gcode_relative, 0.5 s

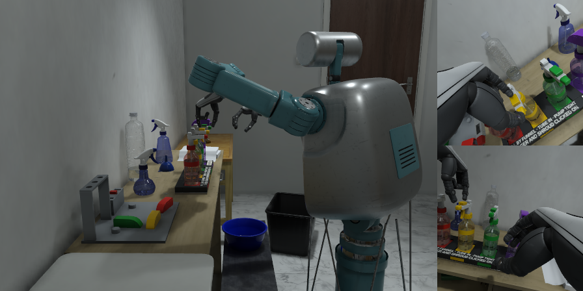R 579 -27 950, -4 64 -77, 81 47 35, 32, tips 15 24 124, 21 70 125, 4 71 125. L 568 189 993, 13 -14 -98, -77 -64 -1, 20, tips 15 -24 124, 14 -76 127, 6 -43 74. Base. Camera -521 1212 1225, 69 -69 -21, -71 -71 -2

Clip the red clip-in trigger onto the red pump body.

T2 G91 G1 X0.0 Y0.0 Z0.0 A0.0 B0.0 C0.0 S17.4
T2 M100 (index) 1.6 6.6 -1.5
